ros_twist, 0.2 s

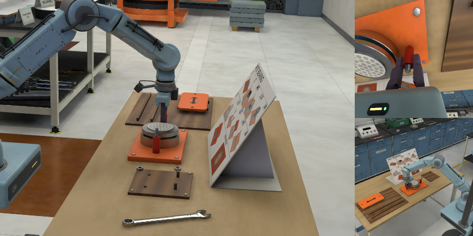R 572 307 64, 0 1 -100, 0 100 1, 21. Base. Camera 740 -1523 641, -6 95 -30, 100 8 4

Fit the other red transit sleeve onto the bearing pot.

twist: {linear: {x: 0.001, y: -0.002, z: -0.052}, angular: {x: 0.00, y: 0.00, z: 0.00}}
gripper: {position: 0.000}
cmd_vel: {linear: {x: 0.000, y: 0.000}, angular: {z: 0.00}}
